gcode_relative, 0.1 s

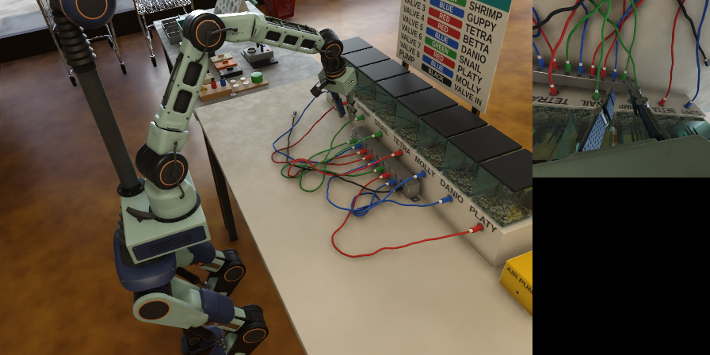R 635 114 167, 29 15 -95, -48 88 0, 30. Base. Camera 61 -988 929, 19 75 -63, 94 -32 -10

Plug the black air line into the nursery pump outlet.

G91 G1 X-5.6 Y26.4 Z-0.8 A0.0 B-0.3 C3.1 S29.7
